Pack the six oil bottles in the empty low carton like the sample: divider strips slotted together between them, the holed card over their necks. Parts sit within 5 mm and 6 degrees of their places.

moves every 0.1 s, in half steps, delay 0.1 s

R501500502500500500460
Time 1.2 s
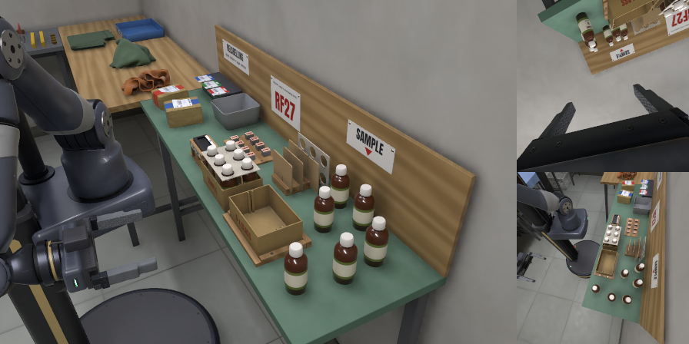C533 R446617383591508540460491591110e391543408

R505500509500496503460
R513502520499490506460
R528504539500478513460
R541508562499464521460
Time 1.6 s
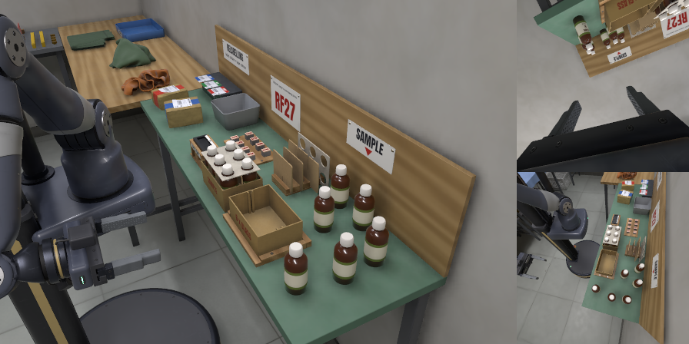C533 R448618386589511545456490589082e392542408

R549512583496454528460
R553514595494448532460
R553514601490446536461
R547514600485446537500
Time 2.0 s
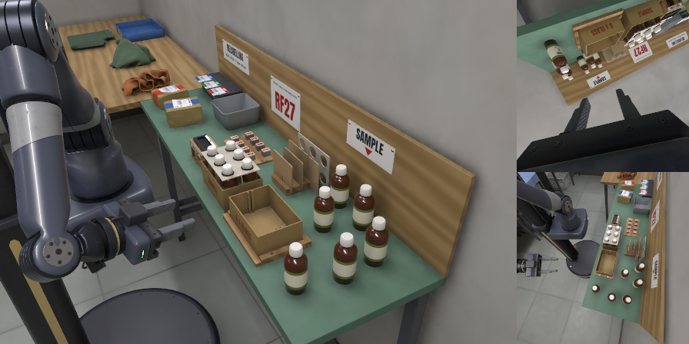C533 R457620401567527569433481572050e404539414

R543512598481446535500
R542512597477448536500
R538512592473450534500
R537510590468450530500
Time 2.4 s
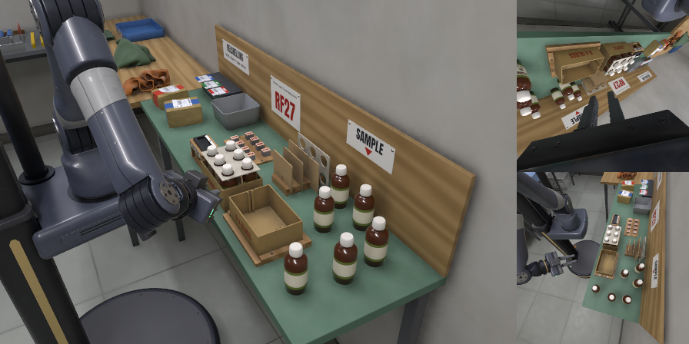C533 R468624425519554582415467541020e419535426

R537508587464452525500
R539504583460452521500
R541502582458452517500
R545500584454454513500
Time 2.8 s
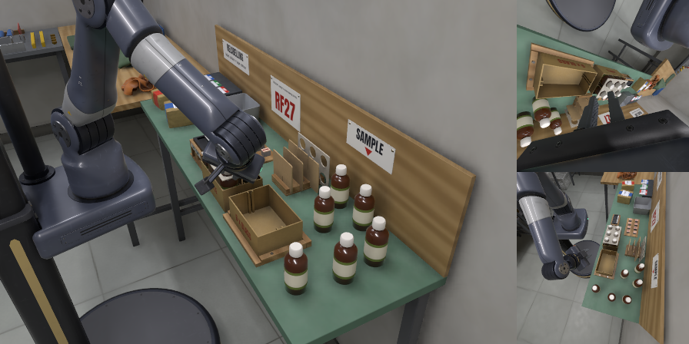C533 R476625441482572567411459521020e431532443

R548496584452456507500
R550492585451456502500
R554488582452458494500
R556486586455460487500
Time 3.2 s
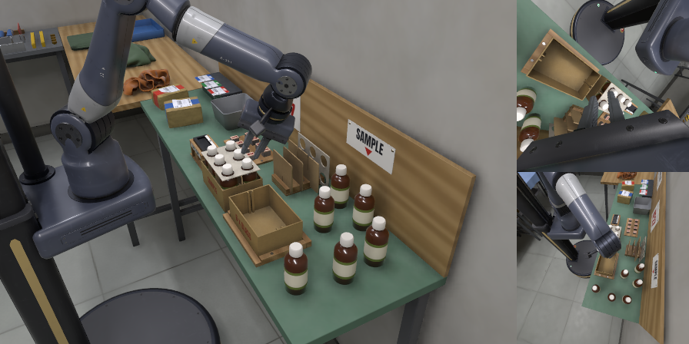C533 R488624462460589520409459503020e438530462

R556482588457462483500
R555478587460464481500
R554476590463464475500
R553474591468466472500
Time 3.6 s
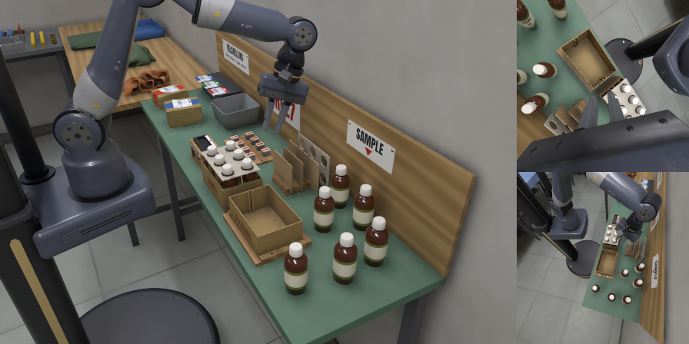C533 R500620479470594484406468489020e440531479

R549470593471468469500
R547468597474468467500
R540470591481472469500
R532472581485476471500
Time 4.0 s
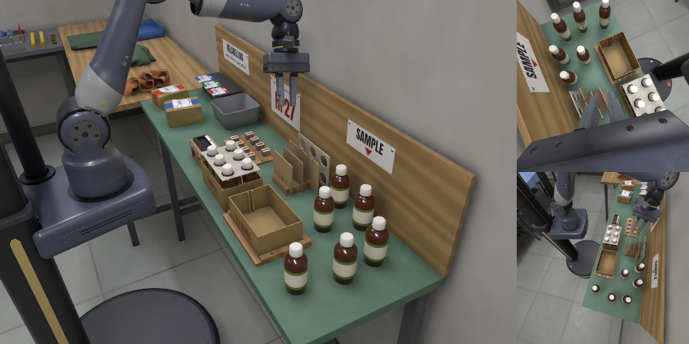C533 R511614501499591458406486470020e437532494

R522476561490482477500
R513484540496488485500
R505492519498494491500
hold
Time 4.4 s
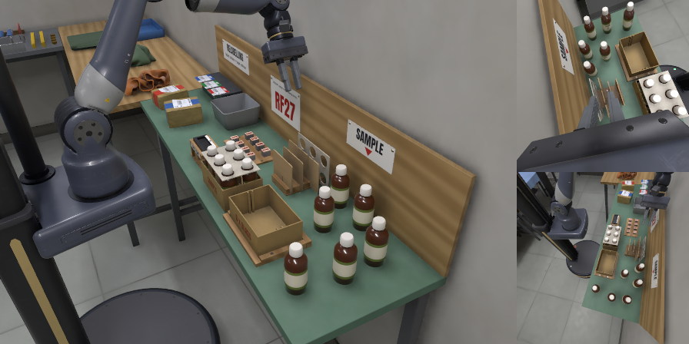C533 R517609516522585452410499457020e435533501

R499498498500498500500
hold
hold
R499504498
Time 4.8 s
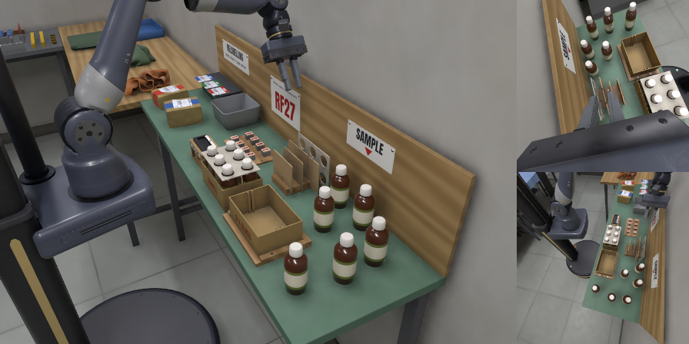C533 R517609516523585452410500456020e434533501

R499514498e500516500
R499528498e500532500
R499540498e500542500
R499548498e503544500
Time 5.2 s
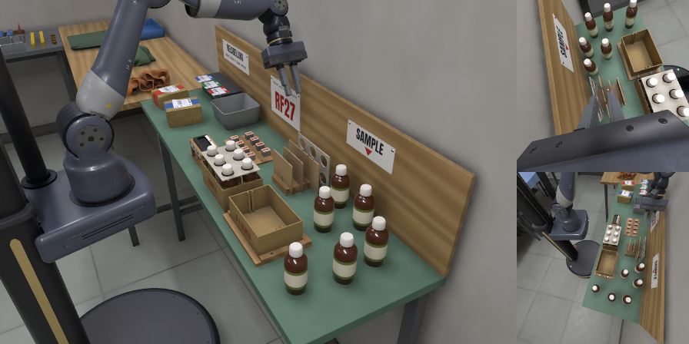C533 R517613516523585452410500456020e435536501

R499552498e503544500
R499544498e500542500
R499540498e500542500
R499538498e500542500
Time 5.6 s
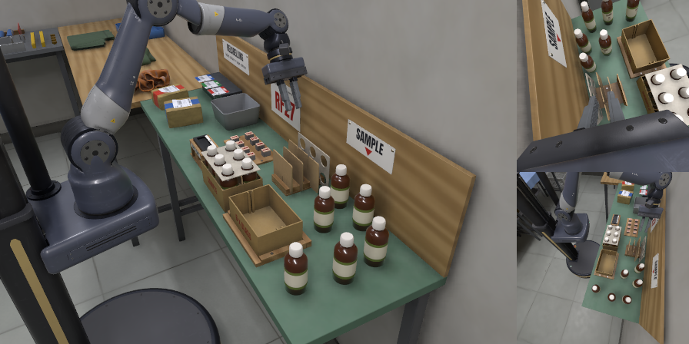C533 R517625516523585452410500456020e435546502

R499538498e500540500
R499536498e500540500
R499538498e500540500
R499538498e500540500
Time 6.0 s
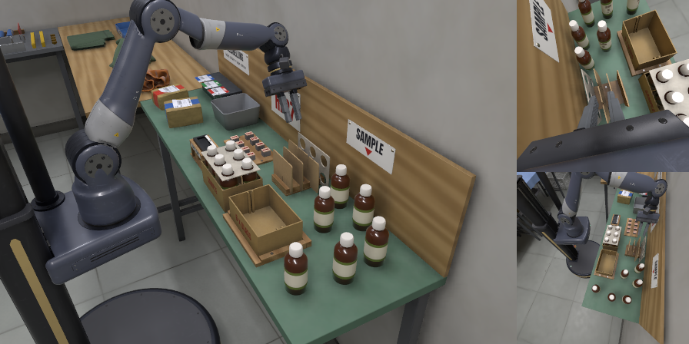C533 R517634516523585452410500456020e435555502

R499530498e499538498
R499516498e498528497
hold
hold
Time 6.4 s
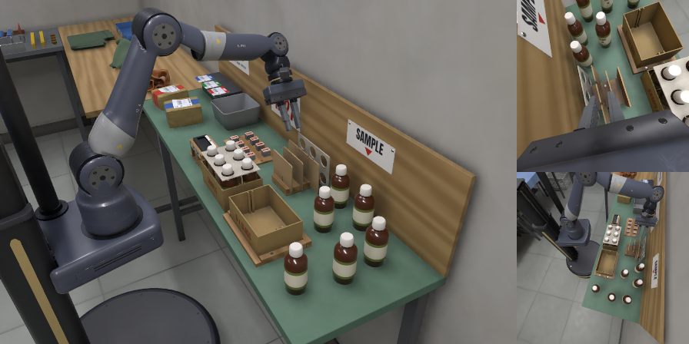C533 R517639516523585452410500456020e434563501

hold
hold
hold
R506514498
R513530497
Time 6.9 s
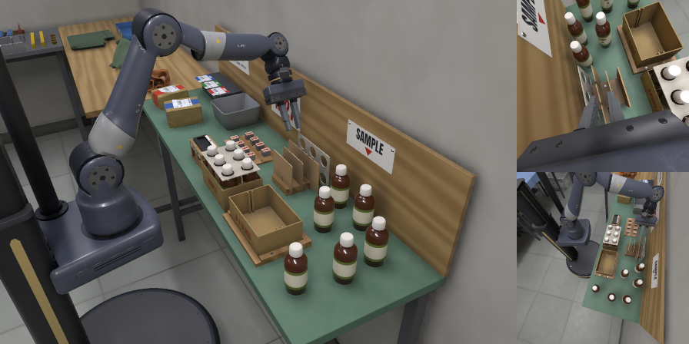C533 R517639516523585452410500456020e434563501

R518546494
R521552491
R518550491
R513542490
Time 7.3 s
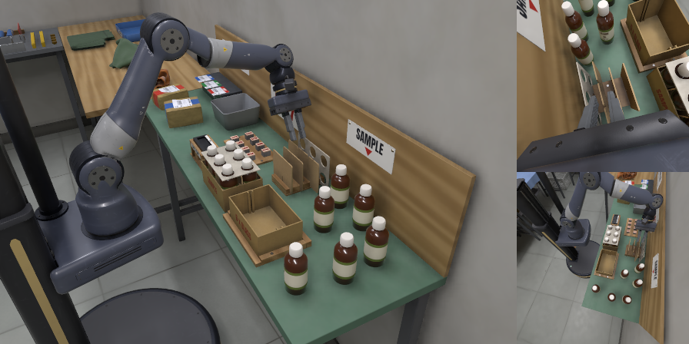C533 R520647516523585452410500456020e439567503

R507536489
R503534488
R504530489
R504526489
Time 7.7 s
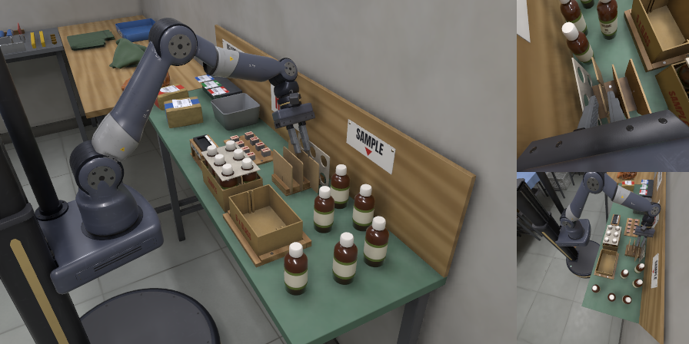C533 R523657513523585452410500456020e443570503

R502516493
hold
hold
R499496498500500500480
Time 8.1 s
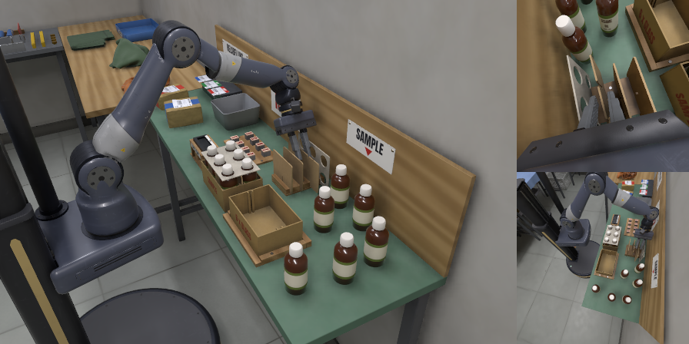C533 R524661512523585452410500456020e444571504

R499498498
hold
hold
hold
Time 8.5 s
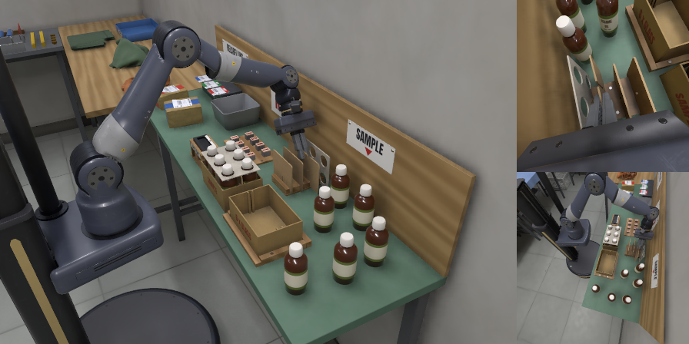C533 R524661512523585452410499456003e444571504

hold
hold
hold
R498498497
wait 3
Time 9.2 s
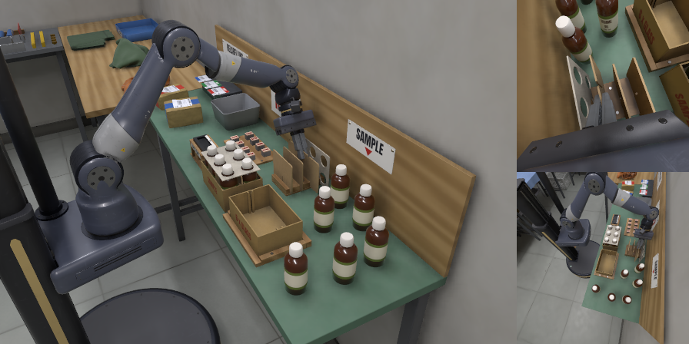C533 R524661512523585452410500456002e444571503

R499480498
R499458498
R496434498
R495416494
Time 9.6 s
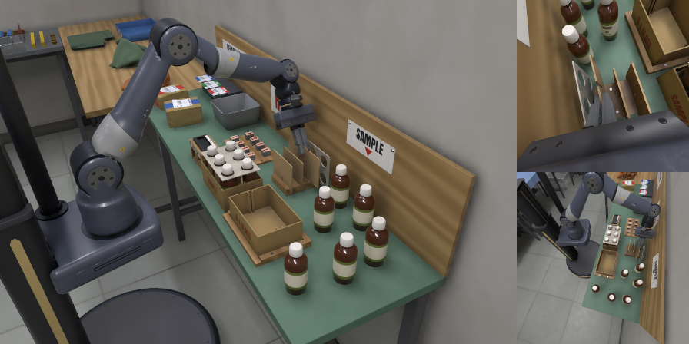C533 R524655512523585452410500456002e443569503

R492404486
R486404475
R477412457
R468426442
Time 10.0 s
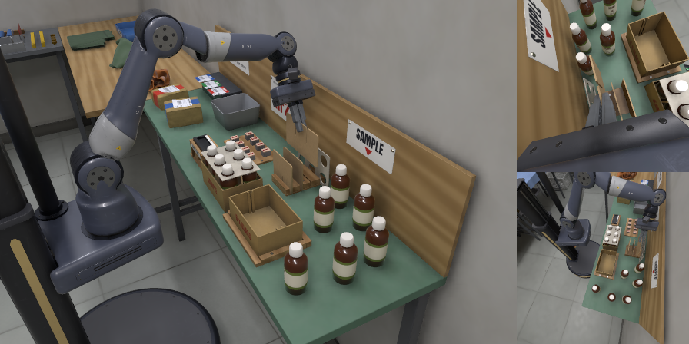C533 R522635508523585453410500456002e436563498

R460448425
R455474416
R453498410
R451514411
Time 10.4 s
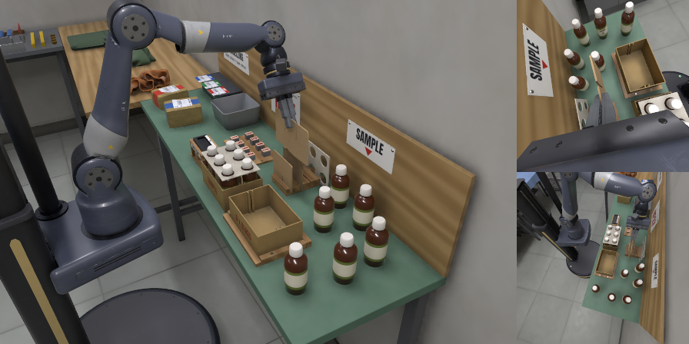C533 R513625491523585452410500456002e425554489

R451522411
R451526411
R454530414
R455530416
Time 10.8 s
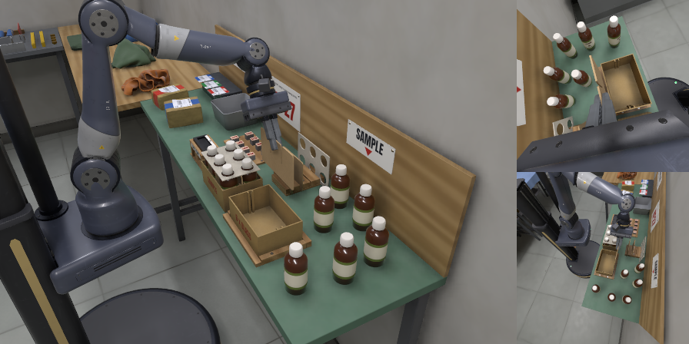C533 R502631472523585452410500456002e414549480

R461530427502502499500
R470530445
R483530468
R493528488
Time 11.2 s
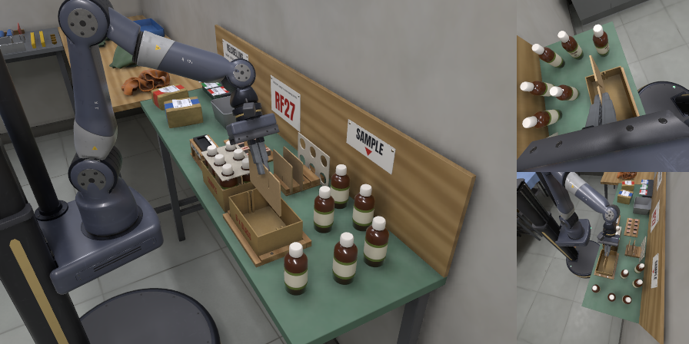C533 R495638457523585453410500457002e407547476

R499516498
hold
hold
hold
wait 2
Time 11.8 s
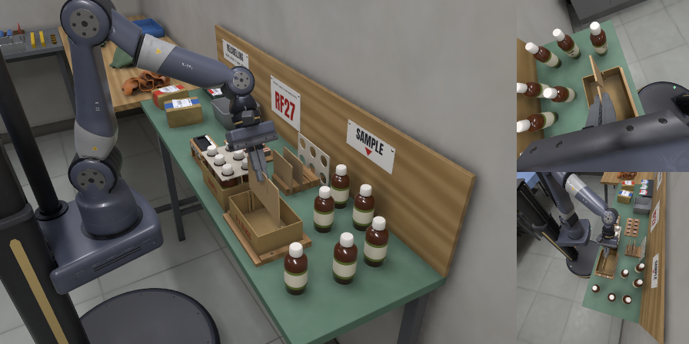C533 R494641457523585453410500457002e408548475

R501500502
hold
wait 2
R498508497498498501500
R498520494
